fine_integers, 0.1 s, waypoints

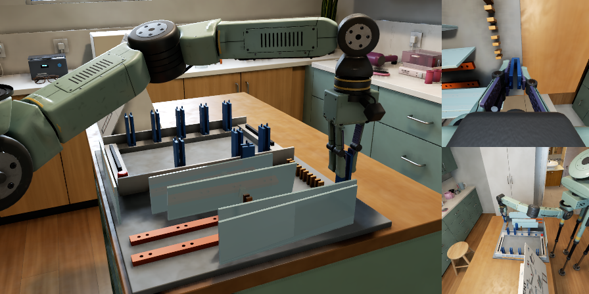R 796 -237 78, 0 0 -100, 91 -42 0, 18. Base. Camera 149 -623 405, 60 71 -37, 75 -66 -3
79604,-23687,7791,-26487,-16863,36,1799,0,0,0

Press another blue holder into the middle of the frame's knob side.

79604,-23687,9291,-26551,-16904,17,21,-52,-39,-1
